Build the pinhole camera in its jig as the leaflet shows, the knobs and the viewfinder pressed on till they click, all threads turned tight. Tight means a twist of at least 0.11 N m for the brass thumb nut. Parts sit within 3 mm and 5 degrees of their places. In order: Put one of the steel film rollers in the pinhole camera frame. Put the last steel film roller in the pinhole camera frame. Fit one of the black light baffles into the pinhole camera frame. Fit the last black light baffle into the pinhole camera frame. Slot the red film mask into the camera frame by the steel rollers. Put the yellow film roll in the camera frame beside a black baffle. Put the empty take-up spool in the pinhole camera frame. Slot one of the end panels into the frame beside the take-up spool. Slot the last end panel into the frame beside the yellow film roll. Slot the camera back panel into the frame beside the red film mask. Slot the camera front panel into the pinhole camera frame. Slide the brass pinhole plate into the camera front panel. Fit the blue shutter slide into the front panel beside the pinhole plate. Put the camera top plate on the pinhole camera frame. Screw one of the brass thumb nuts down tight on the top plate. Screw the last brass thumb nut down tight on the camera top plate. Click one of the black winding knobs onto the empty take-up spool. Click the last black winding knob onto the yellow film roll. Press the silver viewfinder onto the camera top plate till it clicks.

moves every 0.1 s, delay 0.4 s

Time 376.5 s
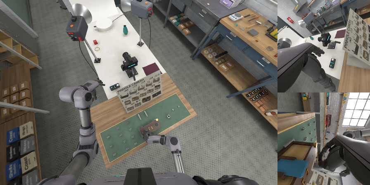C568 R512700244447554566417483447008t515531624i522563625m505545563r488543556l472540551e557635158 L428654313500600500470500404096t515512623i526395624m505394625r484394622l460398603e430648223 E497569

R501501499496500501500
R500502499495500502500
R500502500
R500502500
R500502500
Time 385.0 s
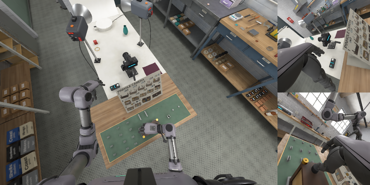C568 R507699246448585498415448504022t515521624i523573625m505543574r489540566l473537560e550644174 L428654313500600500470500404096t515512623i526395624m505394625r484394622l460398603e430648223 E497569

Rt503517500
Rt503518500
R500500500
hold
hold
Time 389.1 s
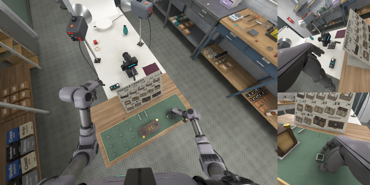C568 R573727279458585468450507586021t515522624i523571626m505544575r489540566l473537560e593644207 L428654313500600500470500404096t515512623i526395624m505394625r484394622l460398603e429648223 E497569

R500490500t499506500i499494500
R500480500t500505500i500494500
R500468500t500501500i500498500
R500459500t501505498i500495498m500500499
R497452498503498500500t501509497i499491496m500500497r500500497l500500498
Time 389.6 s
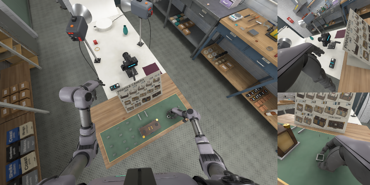C568 R573726279458585468450507586010t515528625i522563626m505544575r489540566l473537560e594644206 L428654313500600500470500404096t515512623i526395624m505394625r484394622l460398603e429648223 E497569

R493453495507495499500t502512496i499488495
R485467490513491498500i499489496m500500497r500500497l500500497
R479483487518488497500t502512497m500500497r500500497
R476494484521486497500m500500497l500500498
R477498485521486497500m500500497r500500497l500500498
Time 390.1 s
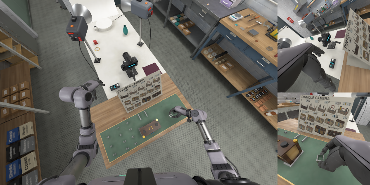C568 R572704278461587471447504585008t514529624i522561625m505544572r489540564l473538558e605636196 L428654313500600500470500405096t515512623i526395624m505394625r484394622l460398603e429648223 E497569

R478499485521486496500
R477500485521486496500m500500497r500501497l500500498
R477501484521486496500
R478500484521486496500t503511497m500500497r500501498l500501498
R478500485521486496500
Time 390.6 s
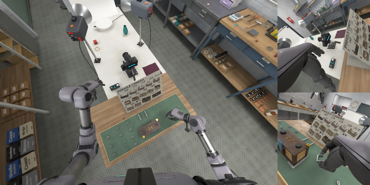C568 R561700271471596497427480566008t514530624i522561625m505544568r489540560l473537555e602634182 L428654313500600500470500404096t515512623i526395624m505394625r484394622l460398603e429648223 E497569

R478501485522486496500m500500497r500501498l500501498
R478501485521486496500
R478501484521486496500
R479501485521486496500m500501499r500501500l500501499
R479502485521486496500
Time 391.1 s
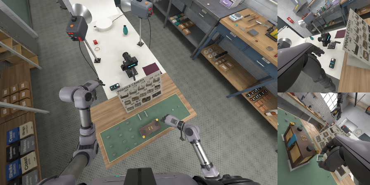C568 R549700264476593528412467534008t514530624i522561625m505544564r488542557l473538553e592634170 L428654313500600500470500404096t515512623i526395624m505394625r484394622l460398603e429648223 E497569

R479502485521486496500
R479502486521486496500
R479502486521486496500
R480502486520486496500
R483502488518488496500
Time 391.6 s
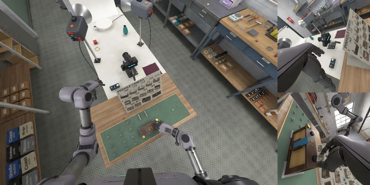C568 R537700257472578556405468497008t514530624i522561625m505545562r488543556l472539551e582633162 L428654313500600500470500404096t515512623i526395624m505394625r484394622l460398603e429648223 E497569

R486503490515490497500
R489503493510492498500
R493504496507495499500
R497503498
R500501499501499500500
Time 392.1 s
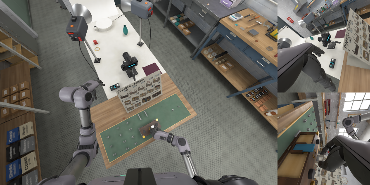C568 R527701251462557573408482466008t514530624i522561625m505545562r488543556l472540551e573633158 L428654313500600500470500404096t515512623i526395624m505394625r484394622l460398603e429648223 E497569

R500500500
hold
R500500501499500500500
R501500500497501500500
R501500500495502500500
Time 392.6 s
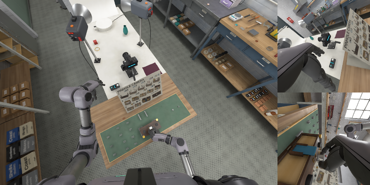C568 R525701250459553574409485461008t514530624i522561625m505545562r488543556l472540551e571633158 L428654313500600500470500404096t515512623i526395624m505394625r484394622l460398603e429648223 E497569

R500500500494502500500
R500500500494502500500
R500502500495502500500
R500504499496501500500
hold
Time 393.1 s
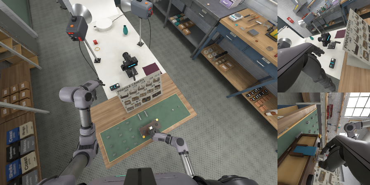C568 R525702250461558572409483464008t514530624i522561625m505545562r488543556l472540551e571634158 L428654313500600500470500404096t515512623i526395624m505394625r484394622l460398603e429648223 E497569

R500501500499500500500
hold
Rt504512497l500501500
hold
R500501501
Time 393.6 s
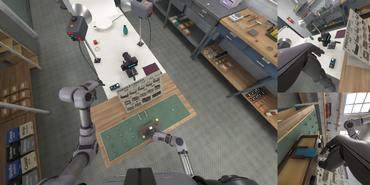C568 R525703250462562569408480466008t514530624i522561625m505545562r488543556l472540551e570634158 L428654313500600500470500404096t515512623i526395624m505394625r484394622l460398603e429648223 E497569

R500502501
R500502500
R500502500
R500503500
R500500500
hold
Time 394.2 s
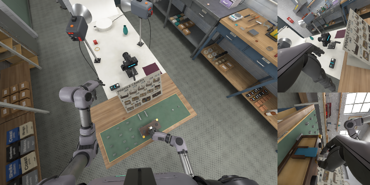C568 R525703250462562569408480466008t516529624i522561625m505545562r488543556l472540551e569634159 L428654313500600500470500404096t515512623i526395624m505394625r484394622l460398603e429648223 E497569

hold
Rt501512497
hold
hold
Rt502511497i499490497
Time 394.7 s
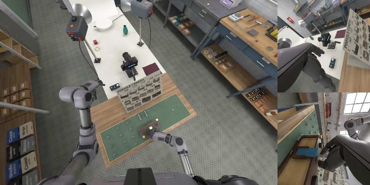C568 R525704250462562569408480466008t516529624i522561625m505545562r488543556l472540551e570634159 L428654313500600500470500404096t515512623i526395624m505394625r484394622l460398603e429648223 E497569

Rt501505499i499496499
Rt501500500i500500499
Rt500499500i500501500
Rt500499500
Rt500499500i500501500
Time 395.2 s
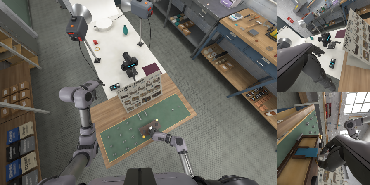C568 R525704250462562569408480466008t515530624i522561625m505545562r488543556l472540551e570634158 L428654313500600500470500404096t515512623i526395624m505394625r484394622l460398603e429648223 E497569

Rt500498500i500501500
Rt500494500i500506500m500500502r500499501l500499501
Rt500493500i501508500m500499506r500499505l500499504
Rt500495500m500499509r500497507l501497506
Rm500499508r500498507l501498506
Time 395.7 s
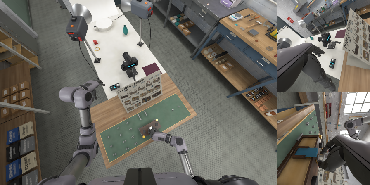C568 R525704250462562569408480466011t515528624i522563625m505545562r488543556l472540551e570634159 L428654313500600500470500404096t515512623i526395624m505394625r484394622l460398603e429648223 E497569

Rm500500506r500499505l500499504
Rr500500503l500500503
R500493500
R500484500498501499500m500500501
R501482501493503499500
